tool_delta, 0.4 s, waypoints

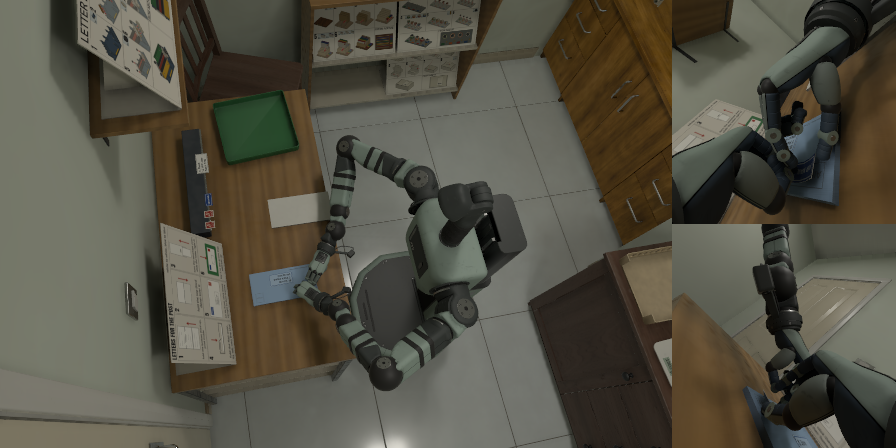R 43 1738 472, -31 71 -64, -30 -71 -64, 12, tips 13 20 105, 13 52 105, 5 36 62, -8 34 55. L 5 1752 457, -29 94 20, 77 35 -54, 0, tips 18 -37 68, 14 -40 105, 5 -37 63, -8 -34 55. Base. Camera 2589, 6 93 37, 100 -7 0

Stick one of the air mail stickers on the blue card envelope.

R507498465498486514505t500497501i500501500m500500500r500500500 L499503506498500500500t500500501i499498501m500500500r500500500 B500500500
